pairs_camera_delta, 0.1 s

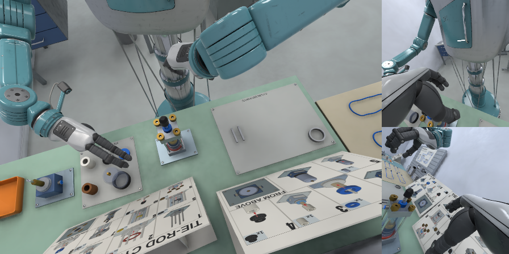R -187 58 512, 55 46 70, 67 27 -69, 96, tips 15 -12 123, 21 106 124, 4 106 125. L 10 -129 484, 24 13 96, 91 32 -26, 60, tips 15 -9 124, 24 -84 125, 6 -84 125. Base. Camera 669, -10 -43 -90

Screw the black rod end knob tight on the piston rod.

done
